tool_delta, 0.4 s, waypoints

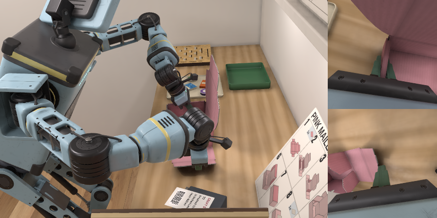R 50 719 916, 0 95 32, 1 32 -95, 0. L 66 739 1294, 50 87 3, -1 4 -100, 10. Base. Camera 764, -4 48 88, 100 8 0

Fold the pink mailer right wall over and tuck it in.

R500467493509499500500 L496498508503500501497 B500500500
